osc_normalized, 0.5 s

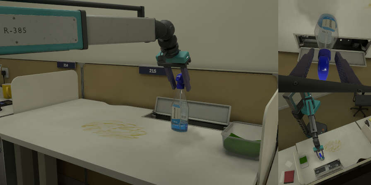R 602 -742 192, 33 -40 -86, 78 63 0, 58. Camera -429 -334 372, 96 -21 -18, -21 -98 0

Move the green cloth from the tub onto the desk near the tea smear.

[-0.198, 0.161, 0.406, 0.000, 0.000, 0.000, 0.10]
